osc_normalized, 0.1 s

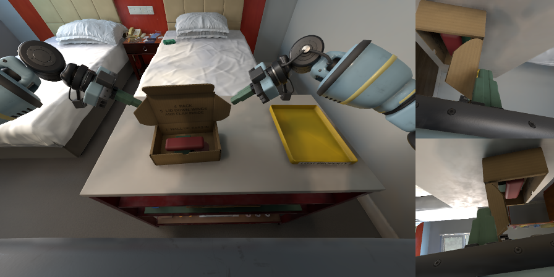R 593 -90 984, 3 75 -66, -99 -5 -11, 0. L 575 228 984, 13 -74 -66, 99 7 11, 0. Base. Head 0 52. Camera 201 0 1273, 62 0 -78, 0 -100 0

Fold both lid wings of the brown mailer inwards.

[0.004, 0.001, -0.003, 0.000, 0.000, 0.000, 1.00, 0.004, 0.001, -0.003, 0.000, 0.000, 0.000, 1.00, 0.000, 0.000, 0.000, 0.000, 0.000]
